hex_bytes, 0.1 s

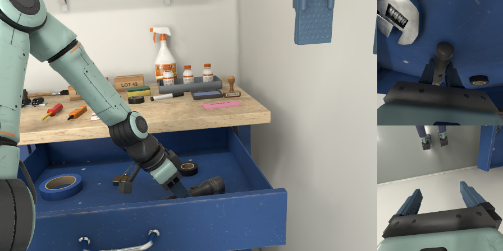R 107 9 220, 0 100 0, -8 0 100, 94. L -39 393 681, 45 87 21, -42 0 91, 29. Camera 416, -2 30 95, 100 7 0

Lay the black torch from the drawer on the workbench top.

8008008008008008000007C0800791800800800FEF
